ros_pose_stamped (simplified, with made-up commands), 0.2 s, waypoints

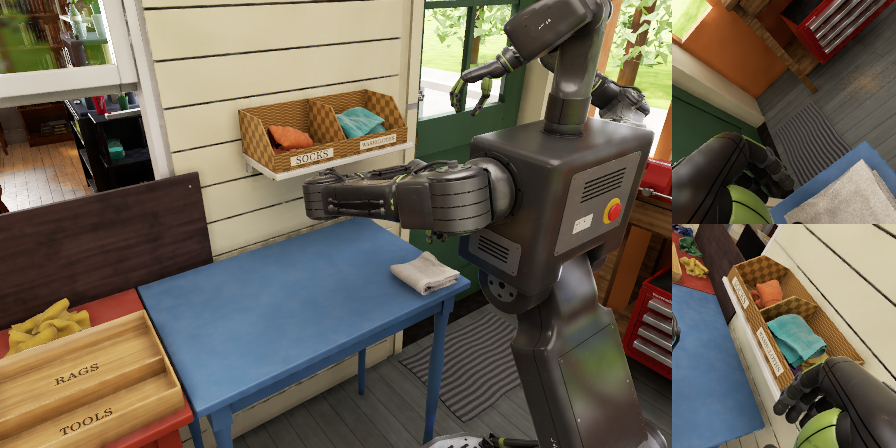R 446 -237 1228, 13 16 -98, 69 70 21, 28, tips 15 25 124, 21 68 125, 4 68 125, -12 68 121, -27 70 109. L 372 -93 907, 8 12 -99, -2 99 12, 30, tips 15 -24 124, 21 -69 125, 4 -70 125, -13 -70 122, -28 -72 109. Base. Camera -411 733 1536, 75 -48 -46, -54 -84 -2
right_pose: {position: {x: 0.4459, y: -0.2369, z: 1.2282}, orientation: {x: 0.377, y: 0.920, z: 0.100, w: 0.032}}
right_gripper: {position: 0.0277}
right_thumb: {thumb_x: 0.0155, thumb_y: 0.0253, thumb_z: 0.1244}
right_index: {index_x: 0.0208, index_y: 0.0677, index_z: 0.1251}
right_middle: {middle_x: 0.0040, middle_y: 0.0684, middle_z: 0.1252}
right_ring: {ring_x: -0.0124, ring_y: 0.0681, ring_z: 0.1212}
right_little: {little_x: -0.0272, little_y: 0.0700, little_z: 0.1088}
left_pose: {position: {x: 0.3725, y: -0.0927, z: 0.9073}, orientation: {x: -0.008, y: 0.998, z: 0.059, w: 0.038}}
left_gripper: {position: 0.0304}
left_thumb: {thumb_x: 0.0148, thumb_y: -0.0243, thumb_z: 0.1241}
left_index: {index_x: 0.0211, index_y: -0.0695, index_z: 0.1253}
left_middle: {middle_x: 0.0041, middle_y: -0.0700, middle_z: 0.1250}
left_ring: {ring_x: -0.0126, ring_y: -0.0701, ring_z: 0.1217}
left_little: {little_x: -0.0276, little_y: -0.0723, little_z: 0.1092}
base: {forward: 0.0000, left: 0.0000, turn_left: 0.000}

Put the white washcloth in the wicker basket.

right_pose: {position: {x: 0.4460, y: -0.2369, z: 1.2282}, orientation: {x: 0.377, y: 0.920, z: 0.100, w: 0.032}}
right_gripper: {position: 0.0281}
right_thumb: {thumb_x: 0.0153, thumb_y: 0.0255, thumb_z: 0.1244}
right_middle: {middle_x: 0.0036, middle_y: 0.0690, middle_z: 0.1249}
right_little: {little_x: -0.0272, little_y: 0.0701, little_z: 0.1088}
left_pose: {position: {x: 0.3717, y: -0.0966, z: 0.8902}, orientation: {x: -0.003, y: 0.997, z: 0.065, w: 0.040}}
left_gripper: {position: 0.0306}
left_thumb: {thumb_x: 0.0150, thumb_y: -0.0248, thumb_z: 0.1240}
left_index: {index_x: 0.0208, index_y: -0.0687, index_z: 0.1252}
left_middle: {middle_x: 0.0041, middle_y: -0.0701, middle_z: 0.1249}
left_ring: {ring_x: -0.0126, ring_y: -0.0699, ring_z: 0.1217}
left_little: {little_x: -0.0277, little_y: -0.0728, little_z: 0.1092}
